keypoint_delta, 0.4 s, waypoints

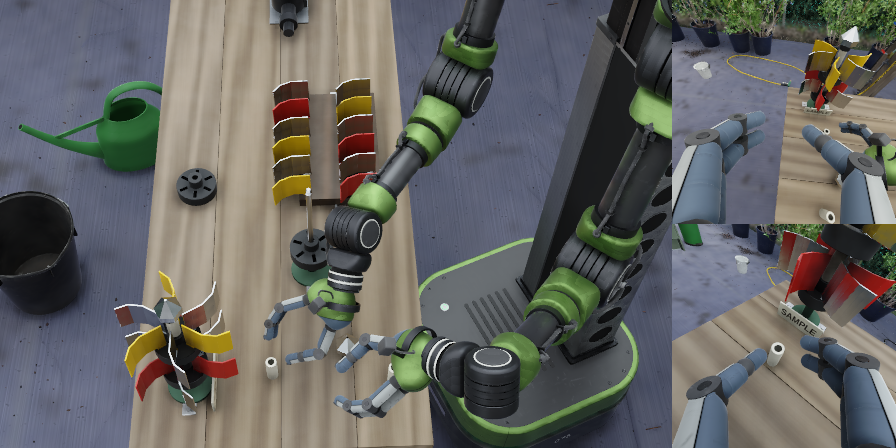R -99 1459 758, -74 55 -39, -62 -32 72, 37, tips 0 -28 146, 12 26 147, -12 26 147. L 8 1270 595, -83 56 -6, -7 0 100, 40, tips 0 29 145, 12 -28 147, -12 -28 147. Base. Camera 1543, 0 82 57, 100 1 0

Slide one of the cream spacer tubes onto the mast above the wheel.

R483503483497499504503502498t500500500i500500500m500500500 L500500500501500496500500505t500499500i500500500m500501500 B500500500
